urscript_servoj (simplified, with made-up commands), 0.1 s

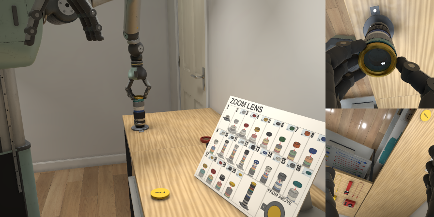R joints 135 -2 -116 81 -71 48 81, 514 45 1348, 0 0 -100, 0 100 0, 126, tips 0 -75 145, 23 74 147, 0 74 147, -23 74 147. L joints 3 111 -130 94 36 18 -48, -127 682 1021, 0 0 -100, 70 71 0, 48, tips 0 31 145, 23 -27 146, 0 -35 147, -23 -26 145. Torso joints 920. Base. Camera 1231 -270 1363, -75 61 -24, 64 77 -5
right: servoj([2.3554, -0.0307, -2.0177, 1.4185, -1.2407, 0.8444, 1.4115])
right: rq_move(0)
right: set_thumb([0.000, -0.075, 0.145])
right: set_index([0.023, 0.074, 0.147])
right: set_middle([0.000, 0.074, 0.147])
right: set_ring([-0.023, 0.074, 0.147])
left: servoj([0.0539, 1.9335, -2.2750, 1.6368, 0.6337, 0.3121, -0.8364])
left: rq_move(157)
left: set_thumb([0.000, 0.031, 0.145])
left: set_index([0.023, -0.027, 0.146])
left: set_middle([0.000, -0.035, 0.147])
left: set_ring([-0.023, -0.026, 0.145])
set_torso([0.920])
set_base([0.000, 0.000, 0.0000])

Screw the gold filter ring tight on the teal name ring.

right: servoj([2.3552, -0.0328, -2.0187, 1.4159, -1.2409, 0.8456, 1.4106])
left: servoj([-0.0192, 1.9104, -2.2393, 1.6327, 0.6740, 0.2952, -1.1165])
left: rq_move(187)
left: set_thumb([0.000, 0.017, 0.141])
left: set_index([0.023, -0.023, 0.145])
left: set_middle([0.000, -0.021, 0.145])
left: set_ring([-0.023, -0.024, 0.145])
set_base([0.000, 0.000, 0.0002])
